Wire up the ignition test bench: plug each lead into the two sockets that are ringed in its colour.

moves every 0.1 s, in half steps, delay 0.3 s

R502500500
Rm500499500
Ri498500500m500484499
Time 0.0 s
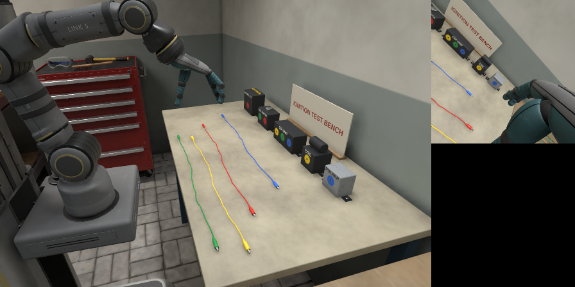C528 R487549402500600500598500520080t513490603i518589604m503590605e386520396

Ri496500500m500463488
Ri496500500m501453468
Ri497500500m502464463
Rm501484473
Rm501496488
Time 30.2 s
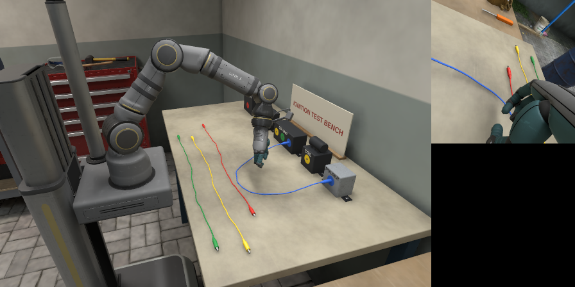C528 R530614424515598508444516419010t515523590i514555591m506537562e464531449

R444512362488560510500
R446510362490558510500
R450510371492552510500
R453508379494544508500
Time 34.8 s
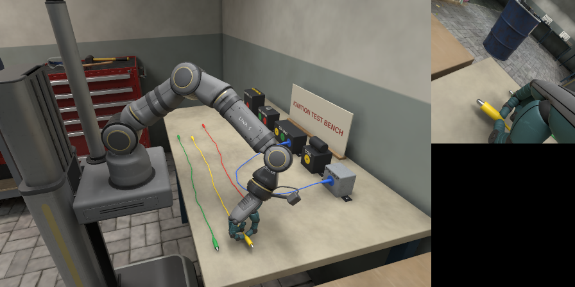C528 R513625370505599490408501461000t515530589i516545590m506537561e479543432

R552490626506438494500t501507497i501493496m500500497e457462547
R554500632506434496500t501508496i501492495e461468541
R554504630506434496500t501509496i502491495m500500497
R554506628508432496500t501510495i501490494
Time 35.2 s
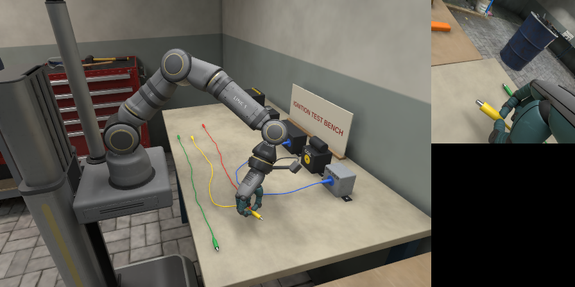C528 R520619387510599494423504437000t515530590i516544592m506537557e472536440

R554506626508432496500t501507497i500493496m500500498
R554506626508432498500t501505498i500495497m500500498
R556504626508432498500i500495497m500501498
R564506626508434500500
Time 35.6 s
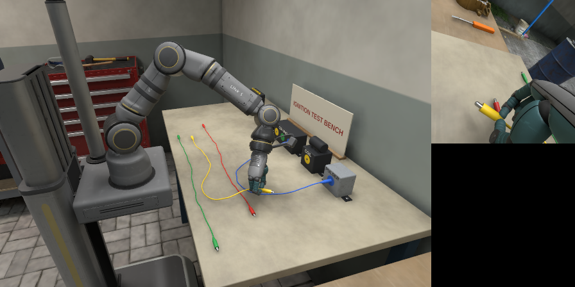C528 R529620409512599503453508412000t514531590i517544592m506537554e466532446

R571506624510436500500
R581510608508442500500
R590510587508450500500t501507497i501494496
R588512559506464500500t502508497i502492496
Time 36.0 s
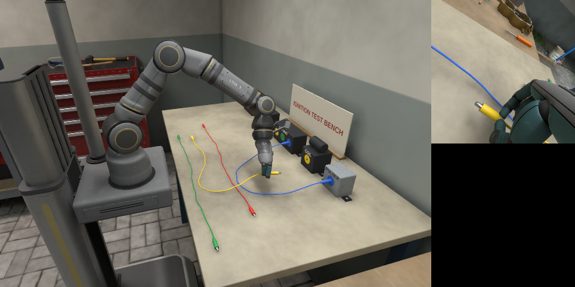C528 R539621430510599512490512401000t514530590i516544592m506538553e466533451

R579510536504478500500t502509496i502491495
R554508518t502510495i502490494
Rt502511494i502489493
Rt502512494
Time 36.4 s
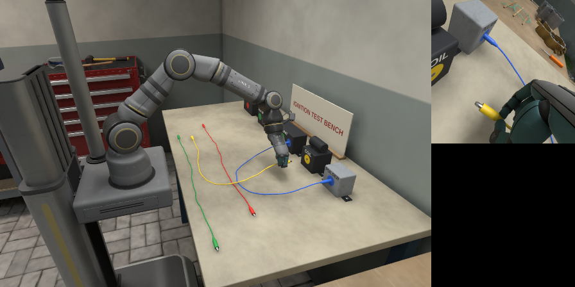C528 R553623443505598517514516402000t514531590i516544592m506538553e473541453

Rt502509496i502492495
R500498498500500498500t501506498i500495497
hold
hold
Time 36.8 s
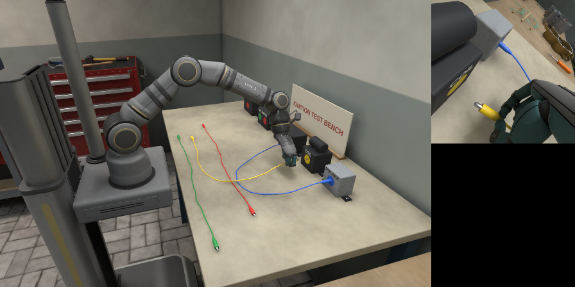C528 R557623444505598517516516403000t514531590i516544592m506538553e475544453

hold
hold
hold
hold
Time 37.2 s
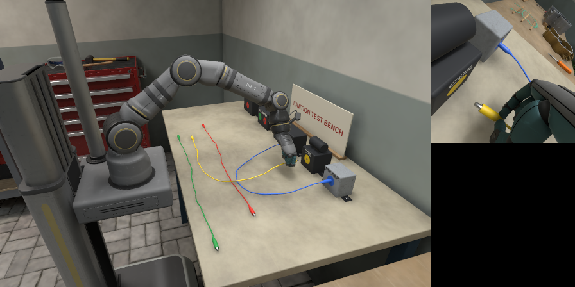C528 R557623444506598517516516403000t514531590i516544592m506538553e475543453

R500498496
hold
hold
R500500500
R500500500
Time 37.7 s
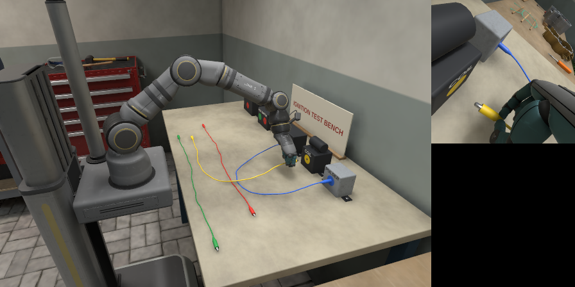C528 R557623444506598517516516403000t514531590i516544592m506538553e475543453

hold
R504500500
R514498502500502498500
R522498505502504498500
R528498507502506496500
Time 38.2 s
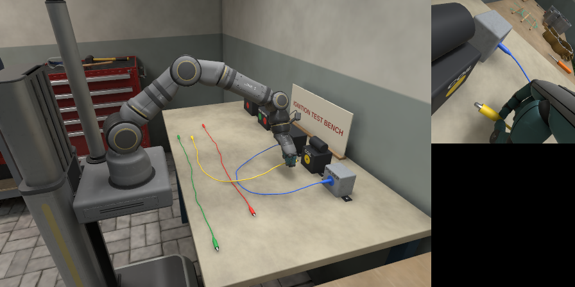C528 R557623444506598517516516403000t514531590i516544592m506538553e475543453

R528500505502506496500
R524498505
R518500503
R514498502
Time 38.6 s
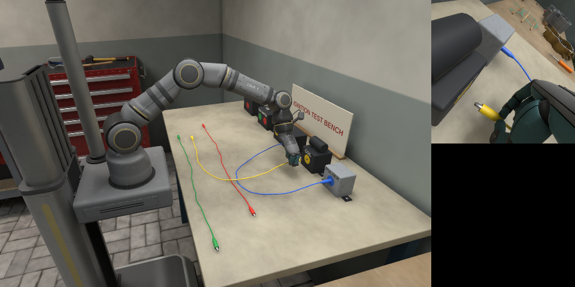C528 R561623445508598518513516402000t514531590i516544592m506538553e477547453

R512500502
R512498502
R510500502
R510500502
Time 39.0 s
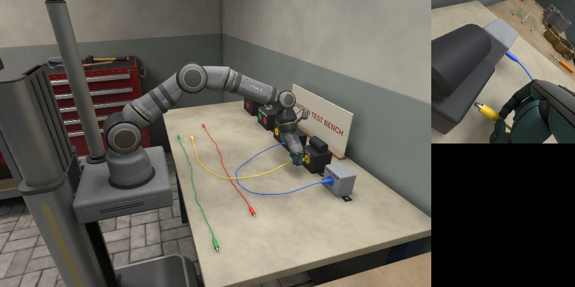C528 R564623445509598518513516402000t514531590i516544592m506538553e479549453

R508500504i501493496
Rt503508496i502492495
Rt503509496i502491495
Rt503510495i502490493
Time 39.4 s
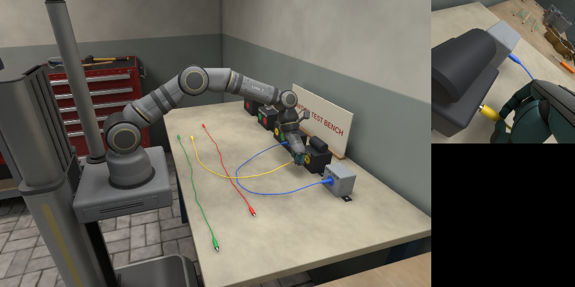C528 R565623446509598518512516402000t513531590i516545592m506538553e480551453

Rt503511495i502489493
Rt504512494i503488492
R506498502t504514492i503486490
R510498504t505520486i504480484
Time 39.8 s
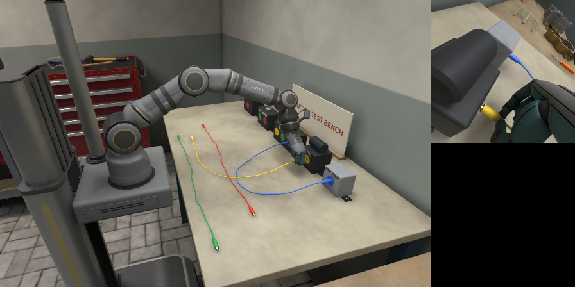C528 R565623446509598518512516402000t513531590i516545592m506538553e480551453

R516496506498500500500t505521485i505480483
R518498509i505480483
R520496509
R522496511
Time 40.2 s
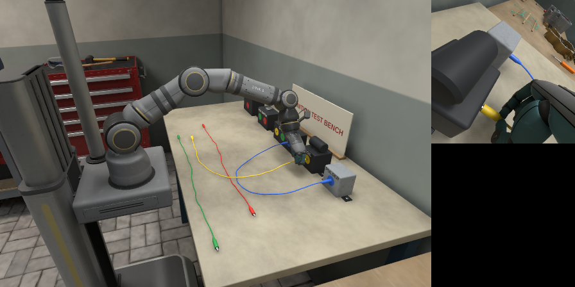C528 R565623446509598517512516402000t512532590i516544592m506538553e481552453

R520498509
R510498506
R504496504
R502496502
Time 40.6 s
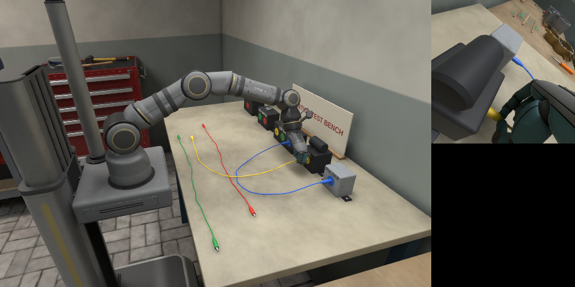C528 R567623446508598517511516402000t512532590i516545592m506538553e482555453

hold
hold
hold
R502498504t506521485
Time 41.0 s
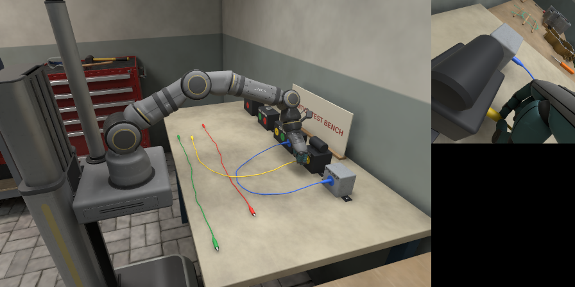C528 R567623446509598517512516402000t512532590i516544592m506538553e482554453

R500496502t505515490i504486489m500499502
R498496502t503502497i501499497m500498506
R494492500t502492501i499510500m500499506
R486478498t502490501i499511500
R476464495t501491501i498511500m499500505
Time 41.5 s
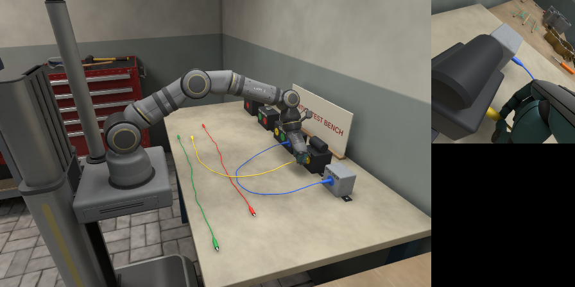C528 R567623446509598517512516402000t513532590i516545592m506537555e481553453

R458448499500494500500t500496500i499504500
R438444508498486500500
R411452527498470500500
R391468549496456500500i500499500
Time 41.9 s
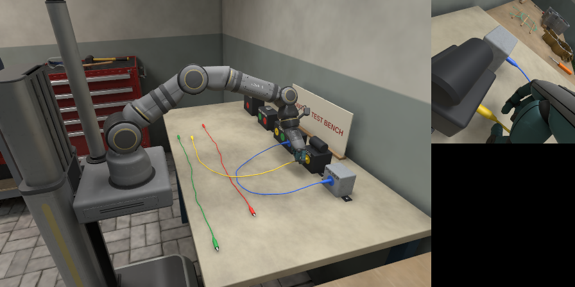C528 R563618446509598517513516402011t515523591i514557591m505536561e478547453

R378486567494444500500
R374500576494436498500
R376510580494434498500t500501500
R378512579494432498500
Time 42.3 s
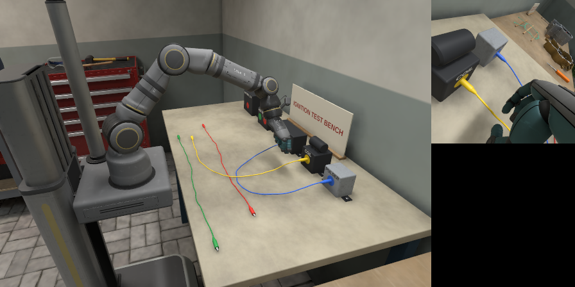C528 R544611455506598516538513409010t514523591i514556591m505536562e462531453

R382512577496432498500
R384510575496430498500
R386510575496430498500
R386510575496430496500
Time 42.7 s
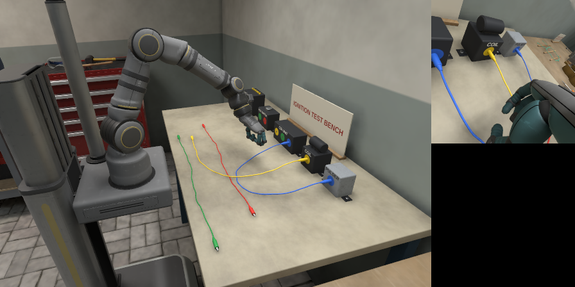C528 R526613467503599515568509427010t514524591i514556591m505536562e445522449

R386512575498430496500
R384512577498430496500
R382512579498432496500
R380510581498434494500
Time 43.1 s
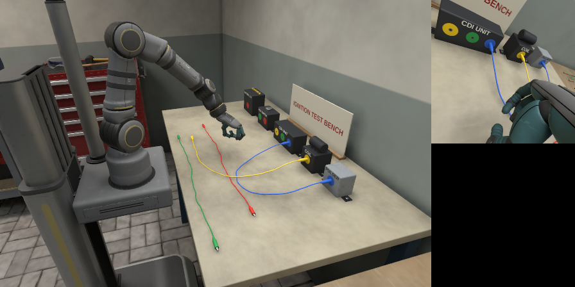C528 R507614479500599513591505460010t514524591i514556591m505536562e435518441

R384510577500438496500
R390510571502444496500
R406508561502456498500
R425506550502466498500
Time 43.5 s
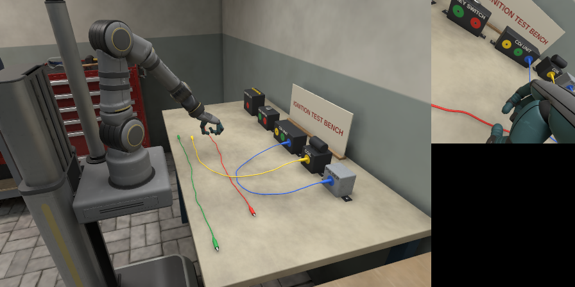C528 R486616493499599511600502498010t514524591i514556591m505536562e429517436

R453504533500480500500
hold
hold
hold
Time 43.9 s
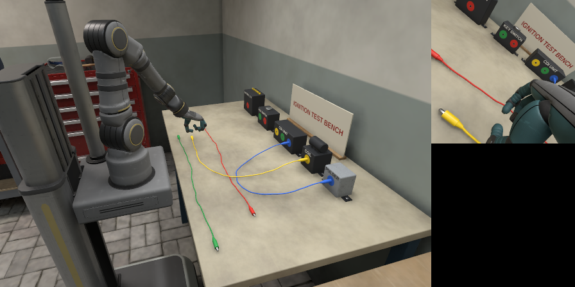C528 R472618502498599511598500520010t514524591i514556591m505536562e428517436

hold
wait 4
R500516510
R495534520500498500500
R493550528
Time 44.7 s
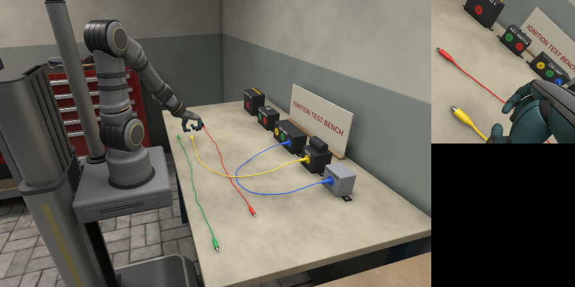C528 R471618503497599511598500521010t514524591i514556591m505536562e428517436

R493554526
R495550518
R498544512
R500534506
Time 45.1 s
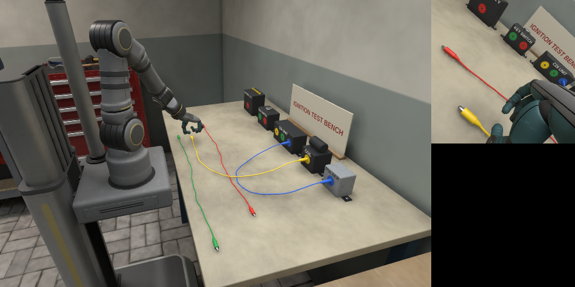C528 R471623506497599511598500522010t514524591i514556591m505536562e431518445

R500526502
hold
R502506498
hold
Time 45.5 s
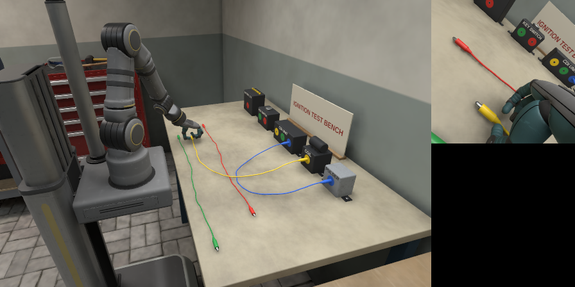C528 R470631508497599511598500522010t514524591i514556591m505536562e433520452

R502502498
hold
Rt500499500
Rt500504500i500495500
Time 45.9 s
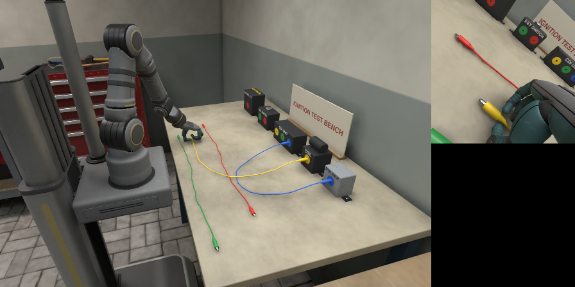C528 R470632508497599511598500522009t514524590i514555591m505536562e433520453

R502502498500502500500
R502502498500506500500
Ri500496500
R500502498500506500500i500496501
R500502498500506500500t500502501i500496501
R500502498500508500500i500496500
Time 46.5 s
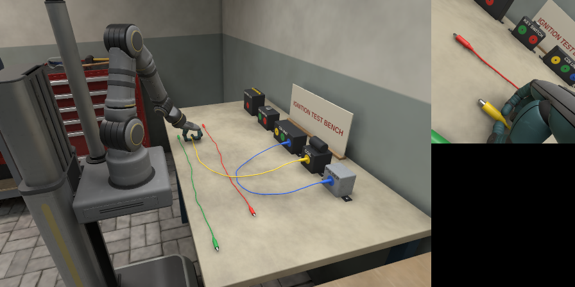C528 R470632508498599511598500520003t514527590i515551591m505536562e433521453

R500502498500508500500t500503500i500495500
R502494498t500503500
R502478498t500501499i500499499
R510456498500508502500t501505497i501495497m500500498
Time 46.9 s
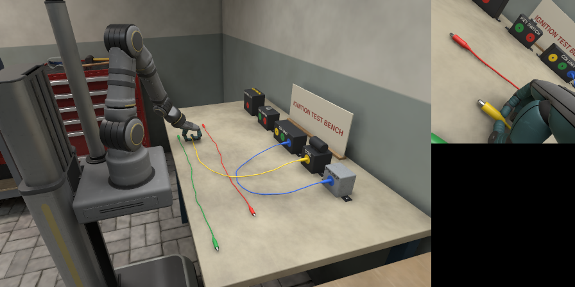C528 R470632508498599512599500516000t514529590i515547592m505536562e433521454

R520434497500520506500t501507496i501493495m500500497
R544432491500536512500t501503498i501496498
R572444484499552518500t501504499i501496498m500500497
R595466479499562522500
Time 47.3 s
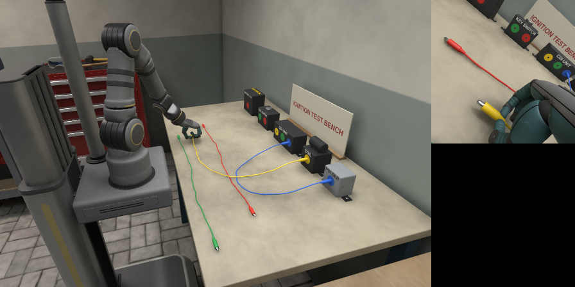C528 R471626508498599512599500511000t515530589i516545591m505536560e432519449

R605484477501566524500m500500497
R607498477505568524500
R603504477507568522500t501506497i501494497m500500497
R601506477509568520500t501507497i501493497
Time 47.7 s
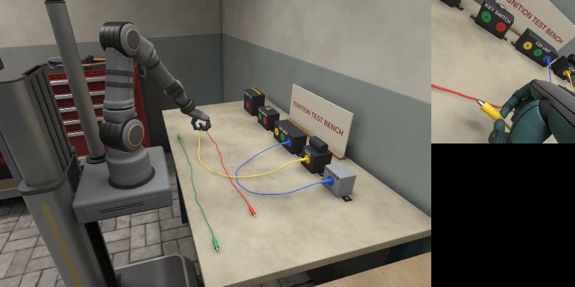C528 R484619505491599513597512479000t515530590i516545591m505536557e435519448

R599504477511568518500t501508496i501492496m500500498
R599504477513568518500t501510495i501491495m500501498
R599506477516568516500t501511495i502490494
R601506477518566515500t501512494
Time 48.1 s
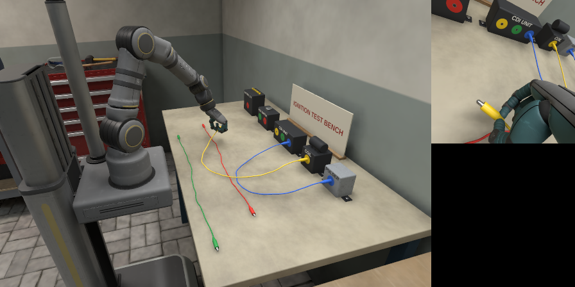C528 R501619502486596523579525444000t515530590i516545591m505536554e444523455

R603508479518566513500m500501499
R606508485520566511500i502489493
R612510493520566511500
R608512503518556507500
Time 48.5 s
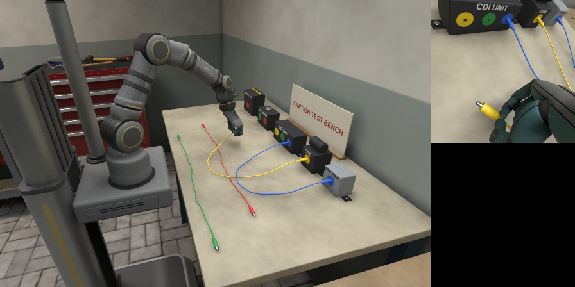C528 R518620499488592537549538421000t514531590i516544591m505537553e454529459

R598512511514540504500
R572508512510524500500
R542504507
hold
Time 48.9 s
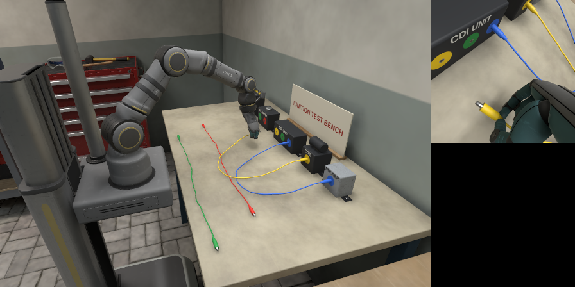C528 R536622499498588548518548414000t514531590i516544591m505538552e467540462

Rt502509496i502491495
Rt501506497i501494497
R500498500500500500500t501505498i501495498
hold
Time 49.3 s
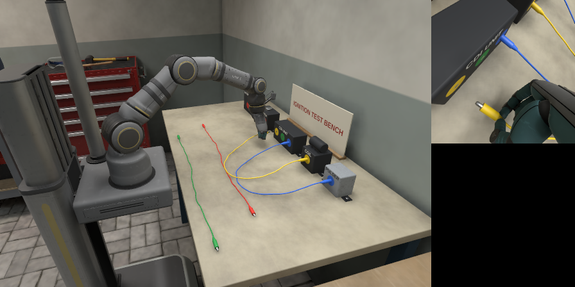C528 R542623500501586550514550414000t514531590i516544591m505538552e470544463

hold
R510500500500502502500i501494497
R520498503500504504500
R530500505
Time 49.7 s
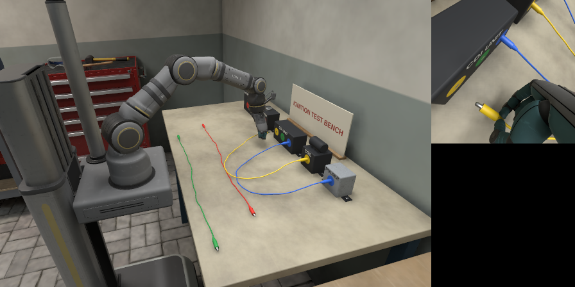C528 R542623501501586550514550414000t514531590i516545592m505538552e470544463

R530498505500504504500
R526500503
R520500503
R516500502
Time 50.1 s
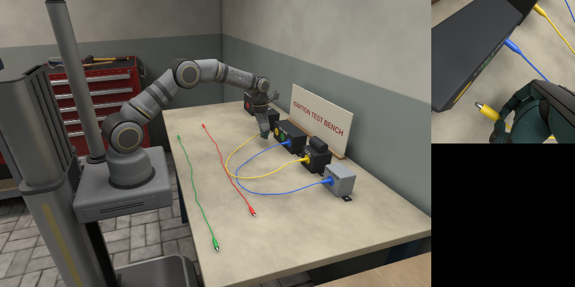C528 R545623501500587550511550414000t514531591i516545592m505538552e473549463

R512498502
R510498502
R510498500
R512500502
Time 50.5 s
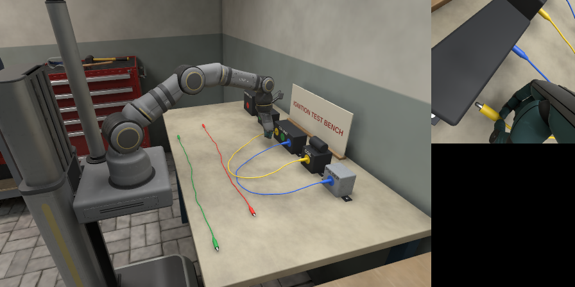C528 R548623502500587550510550414000t514531591i516545592m505538552e476553464

R510500500
R508498502t502507497
R506498500i502492495
Rt503509495i502491494
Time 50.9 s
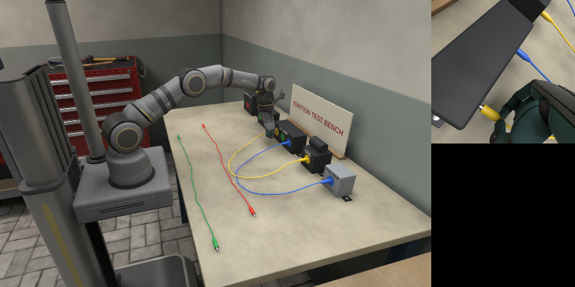C528 R550623502500587550510550414000t513531590i516545592m505538552e477555464

Rt503510495i501490493
Rt503511495i500489493
Rt503512494i501488492
R508498502t504517489i503483487m500500501
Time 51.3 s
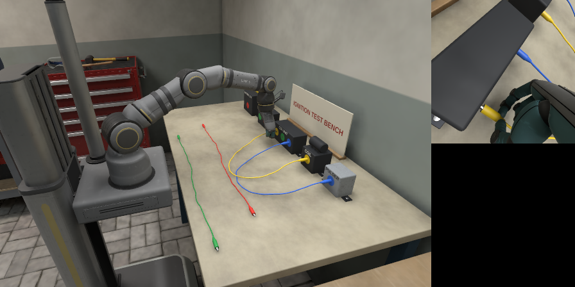C528 R550623502500587550510550414000t513531590i517545592m505538552e477556464

R514498504t505521485i504480483
R518496505498500498500
R520496505
R520498505
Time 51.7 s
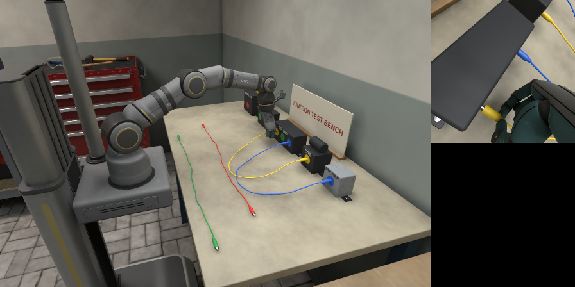C528 R551623503500587550510550414000t512532590i516545592m505538553e477557464

R520496507
hold
R504498502
R500498500
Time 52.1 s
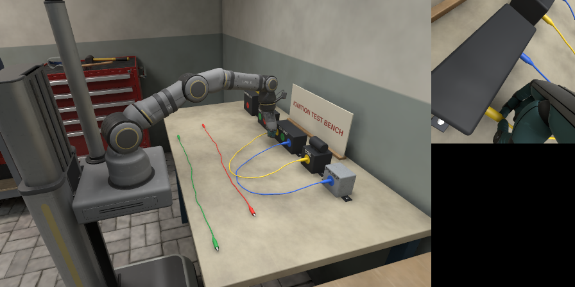C528 R552623503500587549510549413000t511533589i516545592m505538553e479561465

hold
hold
hold
hold
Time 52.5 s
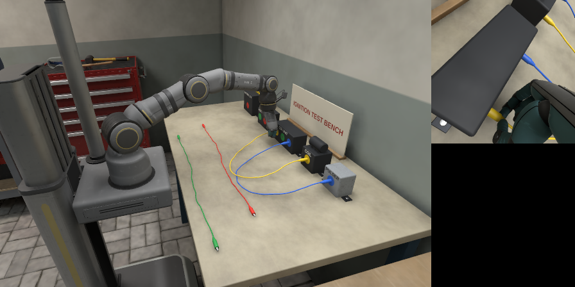C528 R552623503501587549510549413000t512533590i516545592m505538553e478559465

R500498500500500500500t506518488i505481486
R498496498t504508495i502492493m500500503
R496496498t503496500i500505499m500498506
R494492498t502491502i499510500m500499505
R486478496t502490502i499511501m500499506
R476464493t501493501
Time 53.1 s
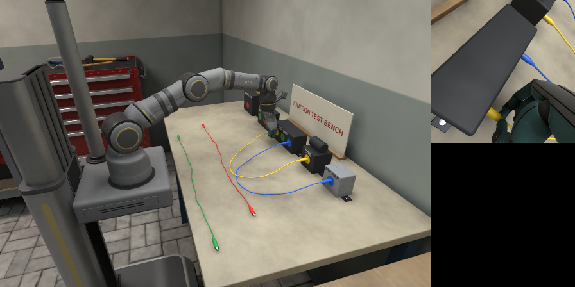C528 R552623503501587549510549413000t513532590i516545591m505538555e478558465

R458450493498492500500t500498499i499502500m500500503
R438444496496482500500
R416450506490464498500
R400464515486450496500
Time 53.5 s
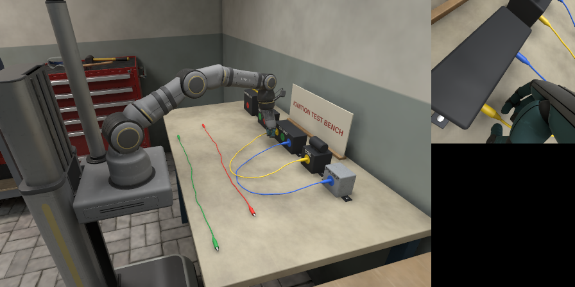C528 R549619503501587549510549413011t515523591i515556592m505536561e475552464

R393482521482440493500
R395494525482436491500
R399502525482434489500
R401504527484434488500
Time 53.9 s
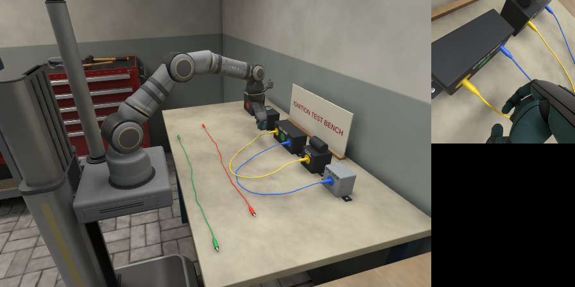C528 R535612504493590544529544415010t514523590i514556592m505536562e463537463

R405504525486434486500
R407504525488434486500
R409504525488434484500
R407506525490434484500
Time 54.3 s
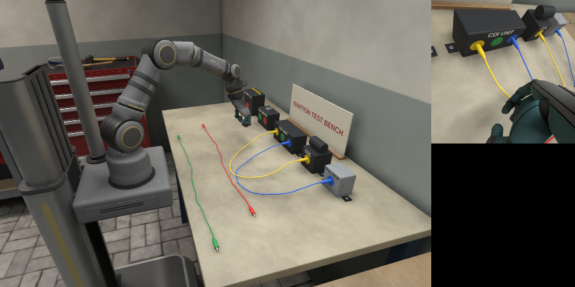C528 R516612508485595528566531432010t514523590i514556592m505536562e451529461

R405506525493434482500
R405506523495434482500
R403504525497434482500
R399506525499436482500
